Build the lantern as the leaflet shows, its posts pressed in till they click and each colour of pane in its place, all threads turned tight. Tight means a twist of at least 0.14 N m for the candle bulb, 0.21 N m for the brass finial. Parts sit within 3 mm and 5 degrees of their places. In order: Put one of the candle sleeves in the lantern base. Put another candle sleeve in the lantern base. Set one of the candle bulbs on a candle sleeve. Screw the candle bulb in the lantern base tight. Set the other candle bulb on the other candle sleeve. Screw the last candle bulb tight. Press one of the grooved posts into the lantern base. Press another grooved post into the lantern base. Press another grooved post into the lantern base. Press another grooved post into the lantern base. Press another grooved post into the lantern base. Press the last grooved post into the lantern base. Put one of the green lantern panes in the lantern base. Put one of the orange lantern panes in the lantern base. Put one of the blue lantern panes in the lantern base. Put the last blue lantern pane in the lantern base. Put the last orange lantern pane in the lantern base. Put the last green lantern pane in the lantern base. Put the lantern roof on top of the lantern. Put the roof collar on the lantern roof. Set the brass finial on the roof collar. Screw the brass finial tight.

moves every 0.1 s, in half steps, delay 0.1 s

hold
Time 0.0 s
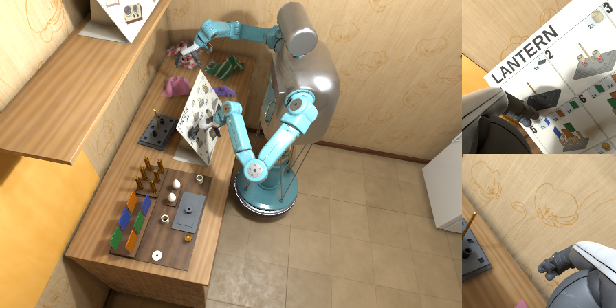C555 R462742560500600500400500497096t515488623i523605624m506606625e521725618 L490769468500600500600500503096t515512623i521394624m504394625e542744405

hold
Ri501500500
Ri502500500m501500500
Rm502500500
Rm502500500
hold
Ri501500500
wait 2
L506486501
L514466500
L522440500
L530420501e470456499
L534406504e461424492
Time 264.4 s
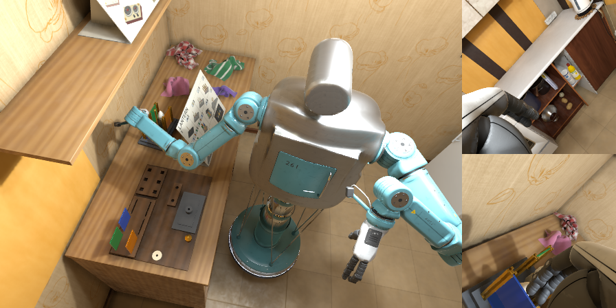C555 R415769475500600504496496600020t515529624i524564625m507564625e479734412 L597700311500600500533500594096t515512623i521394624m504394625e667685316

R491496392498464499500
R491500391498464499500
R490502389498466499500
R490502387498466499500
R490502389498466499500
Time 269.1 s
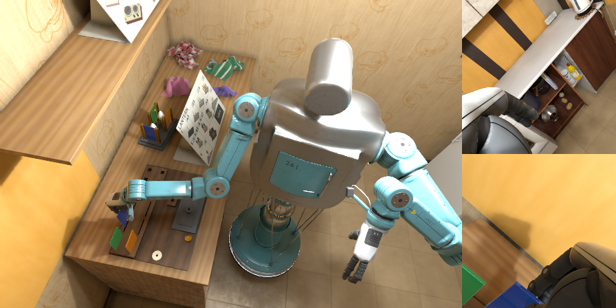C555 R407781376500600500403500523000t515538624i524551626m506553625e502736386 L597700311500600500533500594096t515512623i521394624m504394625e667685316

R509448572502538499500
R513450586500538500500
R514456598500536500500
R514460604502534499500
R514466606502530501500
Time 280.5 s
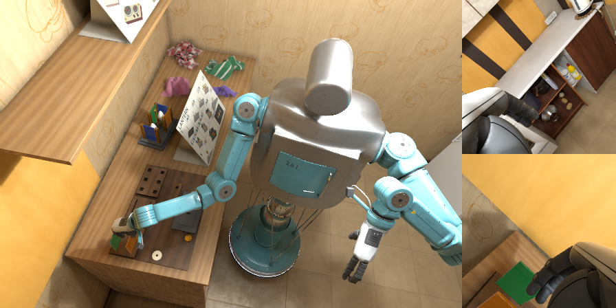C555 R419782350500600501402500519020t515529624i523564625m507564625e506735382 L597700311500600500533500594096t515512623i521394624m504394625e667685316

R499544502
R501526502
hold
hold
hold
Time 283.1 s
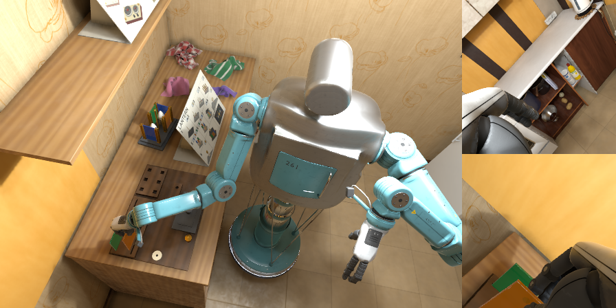C555 R418776352500600500402500519000t515538624i524552625m506552626e506735382 L597700311500600500533500594096t515512623i521394624m504394625e667685316

R477424577
R474436586502502501500
R473446592502504501500
R472452597
R471458599500502500500
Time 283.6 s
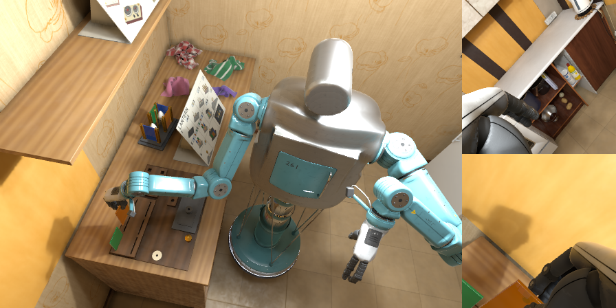C555 R412758372499600500402499521000t515538624i524552625m506552626e502736386 L597700311500600500533500594096t515512623i521394624m504394625e667685316

R472464601
R472468603501502502500
R475470604
R479472605501502502500
R481472607
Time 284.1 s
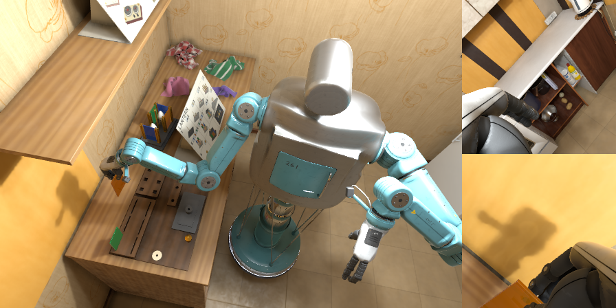C555 R405748399498600500403498522000t515538624i524552625m506552626e492736395 L597700311500600500533500594096t515512623i521394624m504394625e667685316

R485474606502502501500
R488476607502504501500
R492478608
R496478609
R499480610501502502500
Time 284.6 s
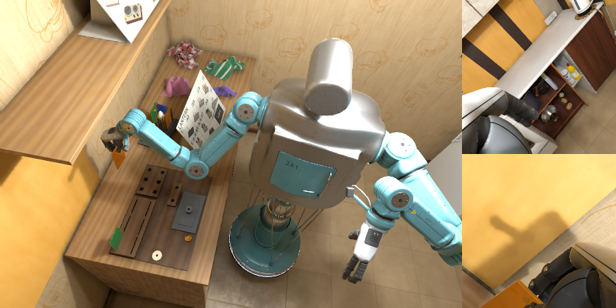C555 R401742427497600501403497524000t515538624i524552625m506552626e483735407 L597700311500600500533500594096t515512623i521394624m504394625e667685316

R503484611
R507486610501502502500
R511486609
R513488608502502501500
R517492609
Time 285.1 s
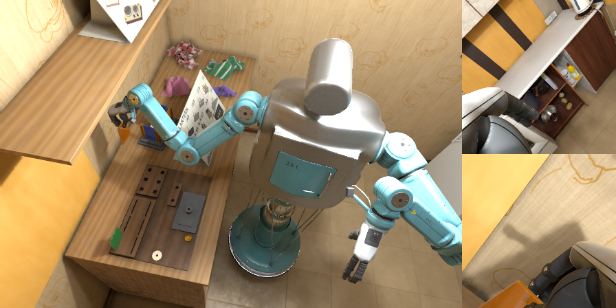C555 R402737455495600501403495525000t515538624i524552625m506552626e476733421 L597700311500600500533500594096t515512623i521394624m504394625e667685316

R519496609501502502500
R519502609501504502500
R517512609
R518526605
R516542597502502499500
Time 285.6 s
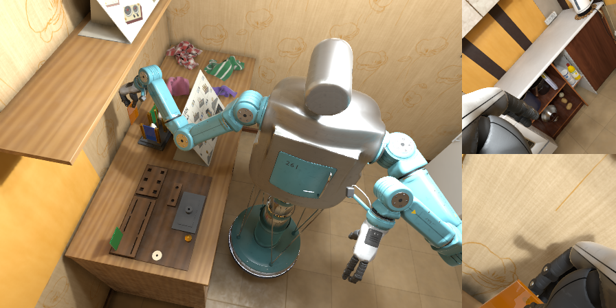C555 R406737481494600501404494527000t515538624i524552625m506552626e473729435 L597700311500600500533500594096t515512623i521394624m504394625e667685316

R515562579502504499500
R511574557
R506568531
R502552514
R501530504500502500500
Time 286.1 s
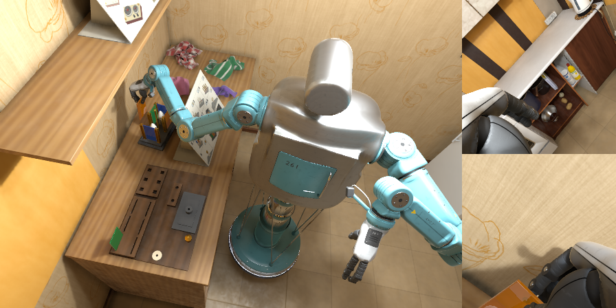C555 R410752502494600502404494529000t515538624i524552625m506552626e476730443 L597700311500600500533500594096t515512623i521394624m504394625e667685316

hold
hold
hold
R498502499503498495500
R495504497504498493500
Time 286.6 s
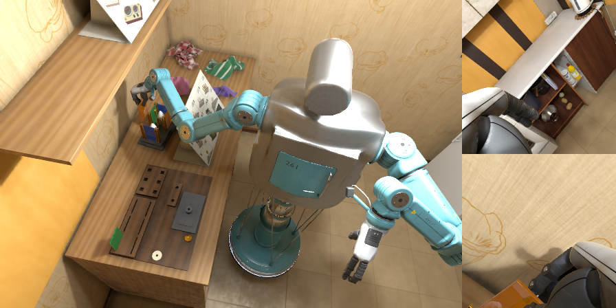C555 R410756502495600502405494530000t515538624i524552625m506552626e477731443 L597700311500600500533500594096t515512623i521394624m504394625e667685316

R498504499
R498506501501500498500
R500508500
R500510500
R500510500
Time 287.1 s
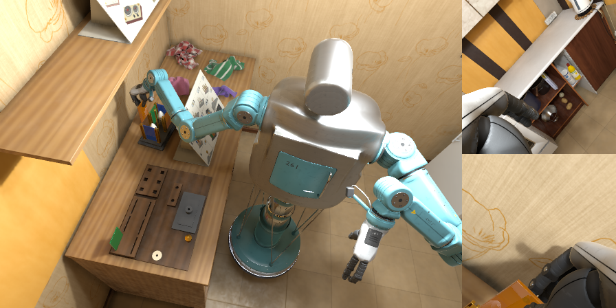C555 R409758502498600504404497529000t515538624i524552625m506552626e477730444 L597700311500600500533500594096t515512623i521394624m504394625e667685316

R500510500
R500510500
R500510500
hold
hold
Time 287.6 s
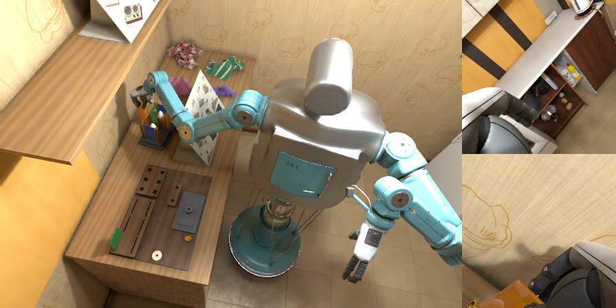C555 R409761502498600504404497529000t515538624i524552625m506552626e477731443 L597700311500600500533500594096t515512623i521394624m504394625e667685316

hold
R502520499
R502538499
R500548500499500496500
R498546501498500494500t501513495m500493496
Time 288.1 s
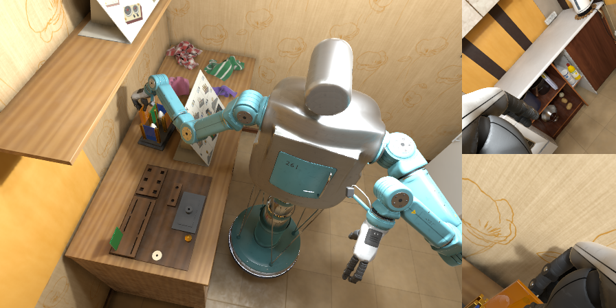C555 R409766502499600503404498529000t515538624i524552625m506552626e479732443 L597700311500600500533500594096t515512623i521394624m504394625e667685316

R498546501498500492500
R498546501497500490500
R498546501497500488500
R500546500495500491500
R500546500497500490500
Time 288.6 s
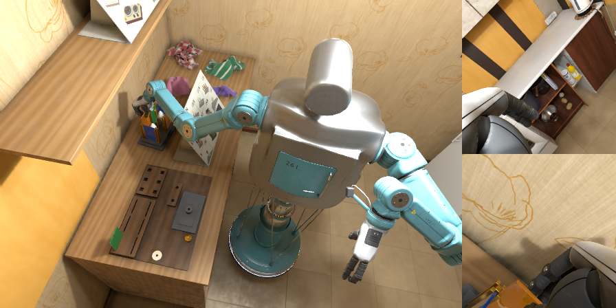C555 R409777502506600501404506529000t515538624i524552625m506552625e479731446 L597700311500600500533500594096t515512623i521394624m504394625e667685316

R500544500498500492500
R500534500
R500522500
R502510499
hold
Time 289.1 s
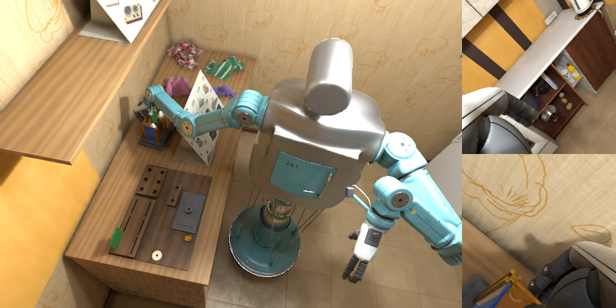C555 R409786502511599499405511529000t515538624i524552625m506552625e479730449 L597700311500600500533500594096t515512623i521394624m504394625e667685316

hold
R501500498499500498500t500507498i499497499m500497499
Rt500499500i500499500m500499500
Ri500501500m500501500
R500498500500498500500t500498500i500501500m500501500
R500482500t500498500i500502500m500502500e494498493
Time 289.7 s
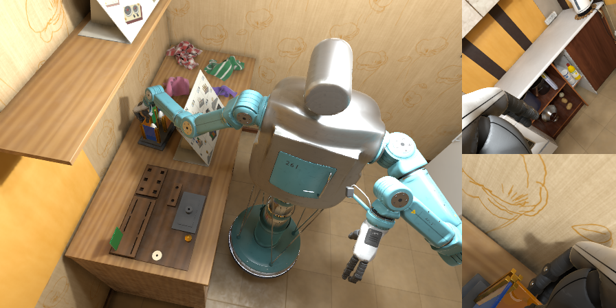C555 R409786502512599499405511529002t515536624i524554626m506553626e479730449 L597700311500600500533500594096t515512623i521394624m504394625e667685316

R501460496500500500500t500497500i500503500m500503500e490498486
R504438482t500492500i500510499m500510499
R508430462t500495500i500509499
R513438432500498500500i500506500m500506500
R516454407498496501500
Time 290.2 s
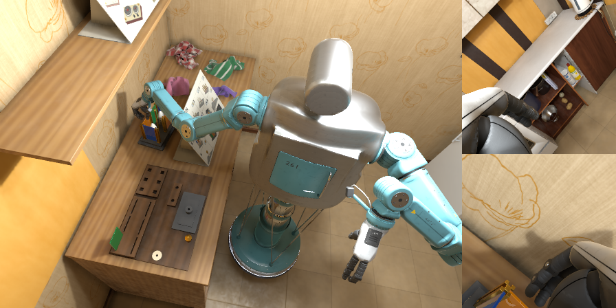C555 R410777500511599500405511528014t515531624i524560625m506561625e478731444 L597699311500600500533500594096t515512623i521394624m504394625e667685316

R519472393498496501500
R520482389
R521490387499498502500
R521496387499498502500
R519500387499498502500e538514411
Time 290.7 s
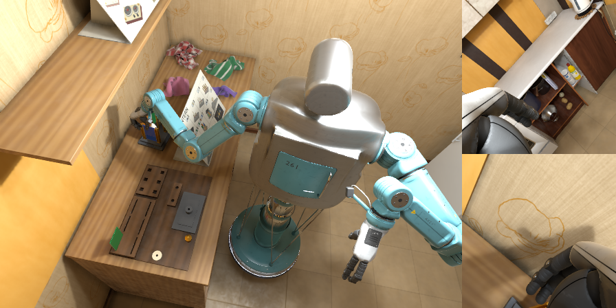C555 R415768472510600500404509526020t515530624i524564625m506564625e484739423 L597700311500600500533500594096t515512623i521394624m504394625e667685316

R517502388499498502500
R513502387499498502500
R510502385501498502500
R504502387501498502500
R503502387499498502500
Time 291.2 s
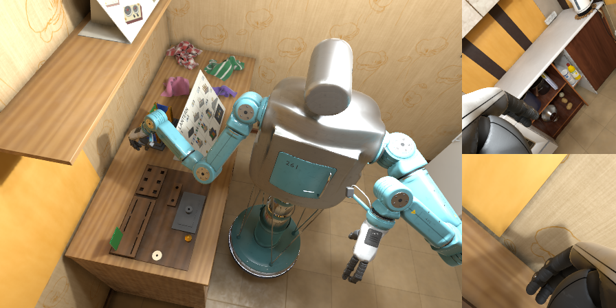C555 R419768443507600500403507524020t515530624i524564625m506564625e495741402 L597700311500600500533500594096t515512623i521394624m504394625e667685316

R496500387499498502500
R494500386499498502500
R490502387501498504500
R486502388
R480502389499498502500
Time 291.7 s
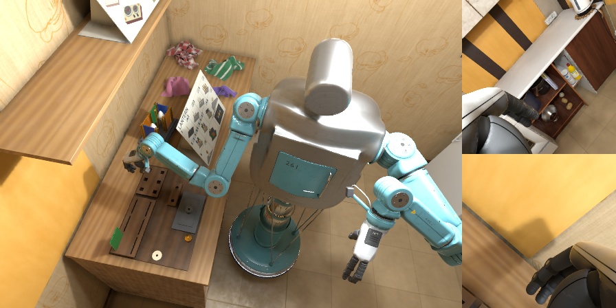C555 R418768414504600500403504523020t515530624i524564625m506564625e505737386 L597700311500600500533500594096t515512623i521394624m504394625e667685316

R476500388499498504500e508484477
R474502389e502488483
R473504391501498504500e494480479
R471506392
R471510392499498502500
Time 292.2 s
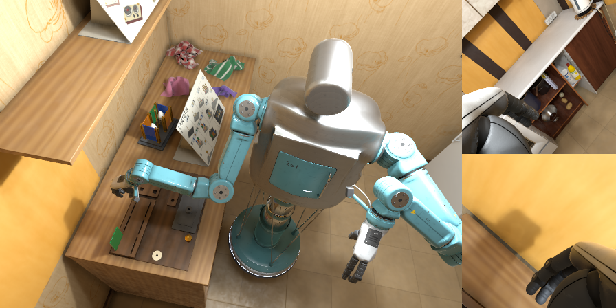C555 R412769385502600501402501522020t515530624i524564625m506564625e506732379 L597700311500600500533500594096t515512623i521394624m504394625e667685316

R469520394499496502500
R470530398
R476548411
R481564431498498501500
R487570460
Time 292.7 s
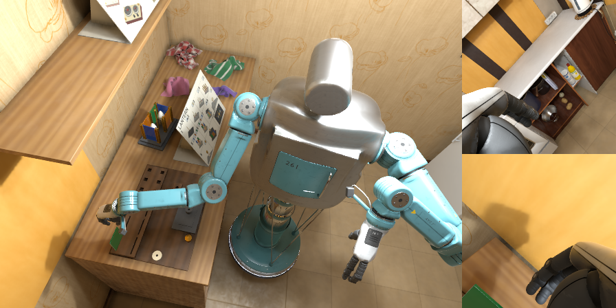C555 R404775358500600501402500520020t515530624i524564625m506564625e498725375 L597700311500600500533500594096t515512623i521394624m504394625e667685316

R494566487498498501500
R498556501
R499544502
R500524500
R501510502
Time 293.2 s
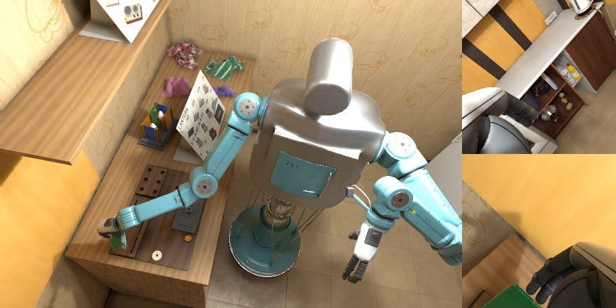C555 R403790353500600500402500519020t515530624i524564625m506564625e490724380 L597700311500600500533500594096t515512623i521394624m504394625e667685316

hold
hold
hold
R500500500t500505500i500495500m500495500
hold
Rt500505500i500495500m500494500
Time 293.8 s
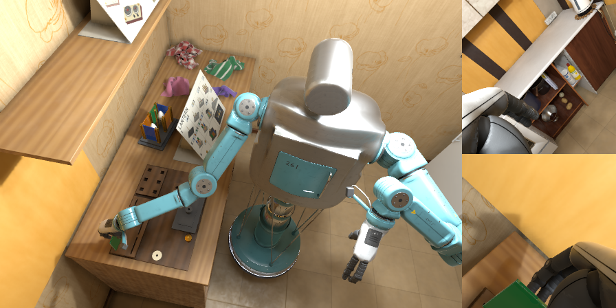C555 R403792353500600500402500519018t515531624i524563625m506563626e490725380 L597700311500600500533500594096t515512623i521394624m504394625e667685316

Rt500504500i500495500m500494500
Rt500504500i500495500m500494500
Rt500504500i500494500m500494500
Rt500504500i500494500m500495500
Rt500502499i499499499m500498499
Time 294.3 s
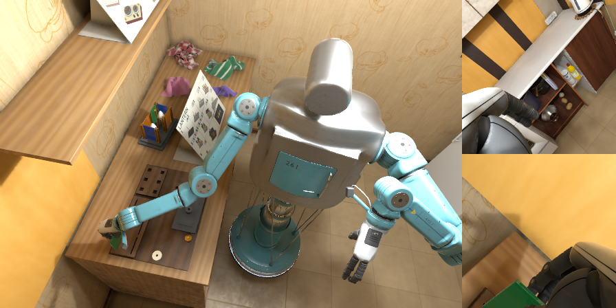C555 R403792353500600500402500519003t515537624i524556626m506555626e490725380 L597700311500600500533500594096t515512623i521394624m504394625e667685316

Rt501508497i498498498m500497497
Rt502513495i498496497m499495496
Rt502513495
Rt501512496i499495498m499494497
hold
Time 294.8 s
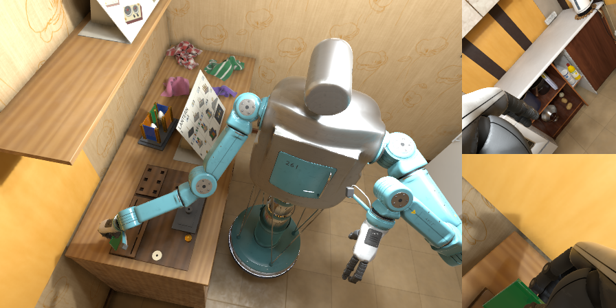C555 R403792353500600500402500519000t515539624i523554625m506553625e490725380 L597700311500600500533500594096t515512623i521394624m504394625e667685316

R500496500
R500482500
R500464500
R499442502
R496428509
R491416527500502500500
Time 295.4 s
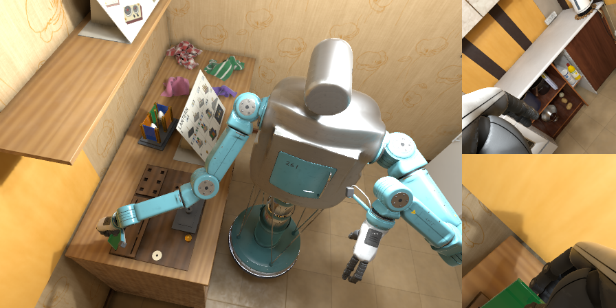C555 R402785353500600500402500519000t515539624i523554625m506553625e493724378 L597700311500600500533500594096t515512623i521394624m504394625e667685316

R485410545e509486481
R480414565500502500500
R476424579
R473438590502502501500
R472446595502504501500
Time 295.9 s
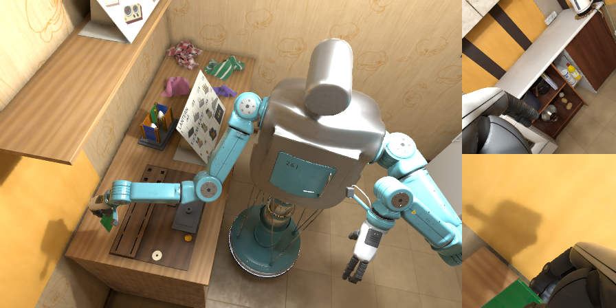C555 R399765364500600499402500520000t515539624i523554625m506553625e494722375 L597700311500600500533500594096t515512623i521394624m504394625e667685316

R470456597
R469460600501502502500
R470464603501502502500
R473466605
R477468606501502502500
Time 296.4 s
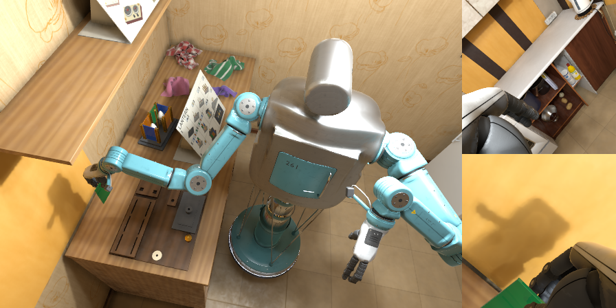C555 R391752392498600500402498522000t515539624i523554625m506553625e485721381 L597700311500600500533500594096t515512623i521394624m504394625e667685316

R483470606
R492472608502502501500
R497474611
R507476610501502502500e471494539
R515476608
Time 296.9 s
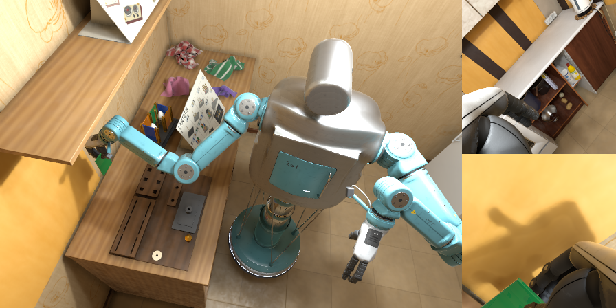C555 R387744420497600501403497523000t515539624i523554625m506553625e476721392 L597700311500600500533500594096t515512623i521394624m504394625e667685316

R525478605501504502500
R533480605
R540482603
R548484601500502500500
R555488597t500511496m500493497
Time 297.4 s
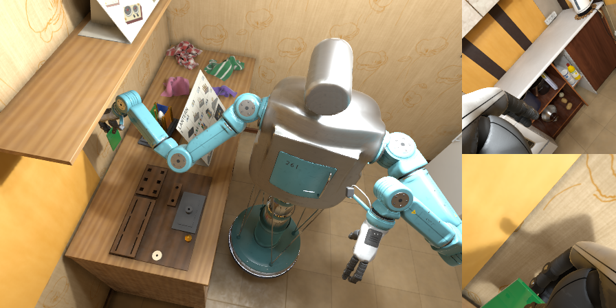C555 R393739445496600501403495525000t515539624i523554625m506553625e470721403 L597700311500600500533500594096t515512623i521394624m504394625e667685316

R561490593502502501500
R566492590
R568496589500502500500
R570504589
R567514587500504500500
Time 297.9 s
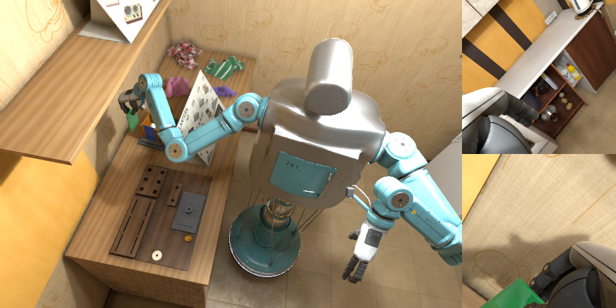C555 R410736472494600502404494526000t515539624i523554625m507553625e468722414 L597700311500600500533500594096t515512623i521394624m504394625e667685316

R564526584
R561540579
R551560565501502498500
R538574550501504498500i500496499
R522568527
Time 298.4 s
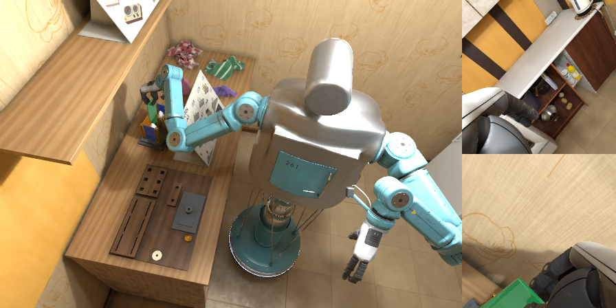C555 R425743491494600501404494528000t515539624i523554625m507553625e469724425 L597700311500600500533500594096t515512623i521394624m504394625e667685316

R509550512e508510498
R503528503
hold
hold
hold
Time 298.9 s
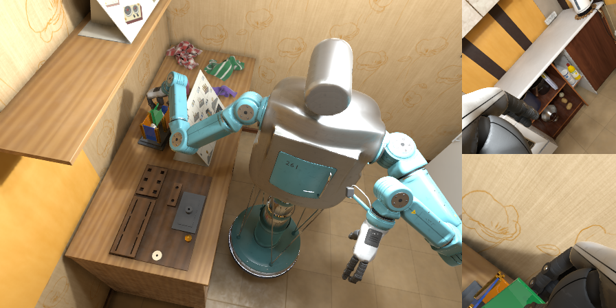C555 R429756496495600502405494529000t515539624i524554625m507553625e471727425 L597700311500600500533500594096t515512623i521394624m504394625e667685316

R500502500501496502500
R500504500501494502500
R500508500501494502500
R500508500
R500510500
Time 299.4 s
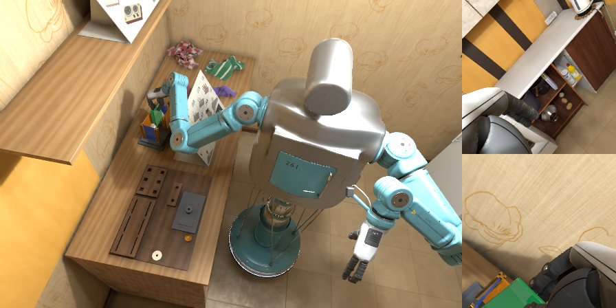C555 R429757496493600502404493526000t515539624i524554625m507553625e471727426 L597700311500600500533500594096t515512623i521394624m504394625e667685316

R500510500
R500510500
R500510500
R502510499
R502510499
